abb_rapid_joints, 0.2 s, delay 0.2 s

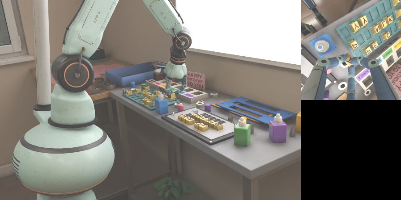R joints 3 18 119 34 42 -58, 395 70 71, -2 37 -93, 89 44 16, 16, tips 0 -20 146, 7 4 142, -16 11 146. Torso joints 259. Base. Camera -303 -1029 471, 45 84 -31, 86 -50 -9
MoveAbsJ [3.2,18.5,118.6,34.2,42.0,-58.3], vmax, fine, tool0;
g_MoveTo 15.5;
Set_thumb [0.0,-19.9,146.5];
Set_index [7.2,3.9,141.7];
Set_middle [-15.7,11.2,146.1];
Set_torso [259.3];
Set_base [0.0,0.0,0.0];

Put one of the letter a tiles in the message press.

MoveAbsJ [15.9,19.2,117.5,29.9,46.6,-66.5], vmax, fine, tool0;
g_MoveTo 0.6;
Set_thumb [0.0,-11.3,143.0];
Set_index [7.2,3.9,140.7];
Set_middle [-9.2,-0.1,141.0];
Set_base [-0.1,0.1,0.0];
